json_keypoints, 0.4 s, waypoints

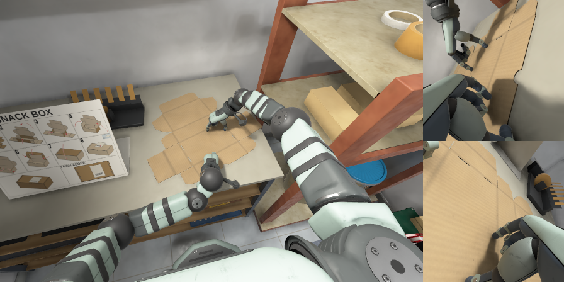R 623 -153 13, 0 1 -100, 18 98 1, 46, tips 13 0 104, 12 79 106, 5 37 59, -9 34 52. L 442 -93 1, 14 4 -99, -96 26 -12, 30, tips 14 -10 91, 13 -67 91, 5 -37 62, -9 -34 56. Base. Head -13 55. Camera 120 -17 670, 56 -13 -82, -22 -98 0
{"right": {"points": [622.7, -154.3, 133.0, 617.3, -185.8, 12.8, 628.9, -121.0, 13.3], "thumb": [12.7, -0.5, 104.3], "index": [12.0, 78.8, 105.9], "middle": [5.4, 37.0, 58.7], "ring": [-8.6, 34.1, 52.3]}, "left": {"points": [425.3, -98.2, 120.2, 418.0, -87.0, -1.6, 465.6, -99.8, 4.5], "thumb": [14.4, -9.9, 90.7], "index": [13.0, -67.5, 91.3], "middle": [5.1, -36.8, 62.4], "ring": [-8.6, -33.5, 55.8]}, "base": [0.0, 0.0, 0.000], "head": [-0.224, 0.964]}

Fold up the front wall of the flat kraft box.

{"right": {"points": [621.9, -155.1, 124.0, 615.5, -185.8, 3.8, 626.9, -122.5, 4.2], "thumb": [13.0, 0.2, 104.4], "index": [12.4, 78.0, 106.2], "middle": [5.4, 37.0, 60.1], "ring": [-8.6, 34.3, 53.7]}, "left": {"points": [423.6, -98.4, 124.9, 423.8, -85.2, 3.2, 470.0, -97.4, 11.6], "thumb": [11.4, -10.8, 90.7], "index": [13.0, -67.4, 91.4], "middle": [5.1, -36.9, 62.6], "ring": [-8.7, -33.5, 55.9]}, "base": [0.0, 0.1, 0.000]}
